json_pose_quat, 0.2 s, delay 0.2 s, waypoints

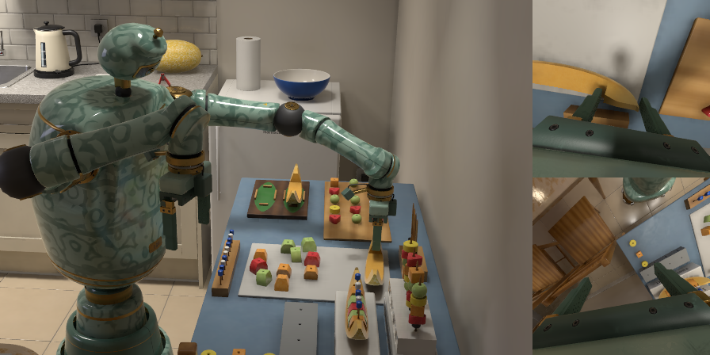R 454 -344 1130, 0 0 -100, 0 100 0, 110. L 643 305 857, 0 -1 -100, -26 97 -1, 66. Base. Camera 1086 -1415 1721, -38 85 -37, 91 41 1
{"right": {"position": [0.454, -0.344, 1.130], "rotation": [0.001, -0.001, 1.000, -0.001], "gripper": 0.110}, "left": {"position": [0.643, 0.305, 0.857], "rotation": [0.002, -0.130, 0.991, -0.005], "gripper": 0.066}, "base": [0.000, 0.000, 0.000]}

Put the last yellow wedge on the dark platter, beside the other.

{"right": {"rotation": [0.000, 0.000, 1.000, -0.001]}, "left": {"gripper": 0.045}}
